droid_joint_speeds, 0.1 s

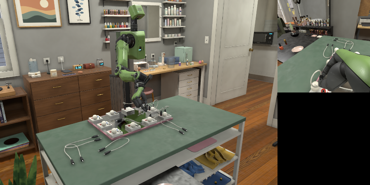R joints 34 38 59 -58 93, 629 -597 943, 59 -2 -81, -5 -100 -1, 1, tips 14 34 125, 16 56 126, 6 45 65, -10 43 57. Torso joints 741. Base. Camera 1377 -1556 1415, -61 74 -29, 77 63 -2

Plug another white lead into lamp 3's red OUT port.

[-0.04, 0.01, 0.02, 0.05, -0.02, 1.00, 0.000, 0.000, 0.000, 0.000, 0.000, 0.000, 0.000, 0.000, 0.000, 0.000, 0.000, 0.000, 0.000, 0.000, 0.000, 0.00]
